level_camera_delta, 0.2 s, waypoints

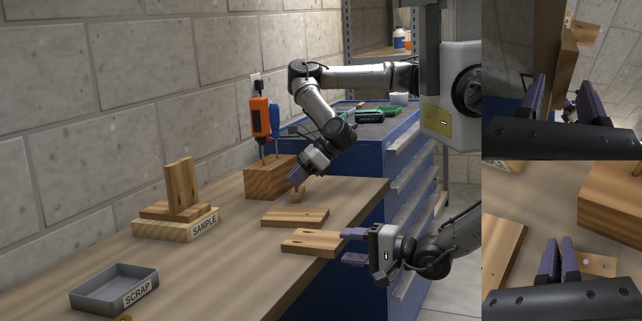R 108 406 1427, -76 64 -6, -7 0 100, 6. L 185 462 1072, -88 0 48, 0 -100 0, 45. Base. Camera 471, -2 23 97, 100 10 0

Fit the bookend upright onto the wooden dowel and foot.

R500483496500500500494 L481500511500500500489
